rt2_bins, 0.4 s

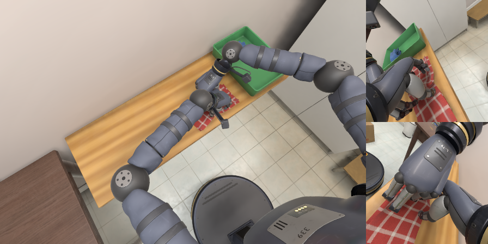R 585 -70 36, 0 0 -100, -18 98 0, 57, tips 15 12 124, 24 83 125, 6 84 125, -10 40 66, -21 39 59. L 509 -83 37, 0 0 -100, -16 99 0, 53, tips 15 -14 124, 24 -81 125, 6 -82 125, -10 -40 66, -22 -39 59. Base. Camera 303 191 751, 31 -16 -94, -48 -88 -1

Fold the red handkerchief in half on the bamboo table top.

0 127 130 116 128 129 131 115 127 124 129 128 128 128 128 128 129 128 128 128 128 128 128 128 128 114 128 128 130 153 128 123 128 128 131 128 128 130 128 128 128 128 128 128 128 128 128 128
